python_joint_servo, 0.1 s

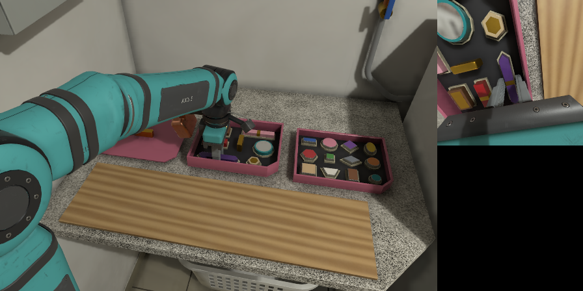R joints 20 -2 117 0 65 -103, 577 -183 28, 0 0 -100, -99 11 0, 24. Camera -86 -274 678, 73 10 -68, 11 -99 -2
arm.servo_j([0.342, -0.027, 2.036, 0.001, 1.131, -1.802])
arm.gripper.move(0.024)

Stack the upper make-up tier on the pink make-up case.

arm.servo_j([0.341, -0.033, 2.021, 0.001, 1.153, -1.802])
